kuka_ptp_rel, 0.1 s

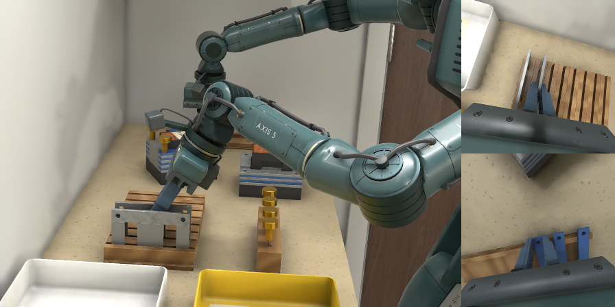R joints 62 71 -79 73 84 -73 -77, 443 -532 28, 0 -4 -100, 98 -18 0, 19. L joints 57 11 -65 79 32 -79 50, 584 3 76, 49 -9 -87, -17 -99 1, 5. Torso joints 425. Base. Camera 646 1118 553, -15 -94 -32, -99 14 5

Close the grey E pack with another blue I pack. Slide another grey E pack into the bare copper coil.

R: PTP_REL {A1 0.40, A2 0.39, A3 0.27, A4 0.57, A5 -0.03, A6 -0.68, A7 0.14}
R: GRIP(9.7)
L: PTP_REL {A1 0.27, A2 0.06, A3 0.23, A4 0.42, A5 0.20, A6 -0.56, A7 -0.01}
L: GRIP(0.0)
